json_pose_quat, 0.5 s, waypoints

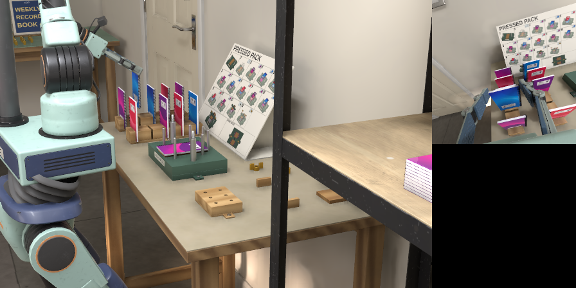R 405 514 209, 83 -10 -55, -12 -99 0, 78. Camera -421 -1491 662, 47 82 -32, 87 -49 0
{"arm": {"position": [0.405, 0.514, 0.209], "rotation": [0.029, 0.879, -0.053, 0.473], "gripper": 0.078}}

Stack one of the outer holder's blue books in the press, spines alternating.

{"arm": {"position": [0.420, 0.461, 0.285], "rotation": [0.023, 0.920, -0.060, 0.388], "gripper": 0.072}}
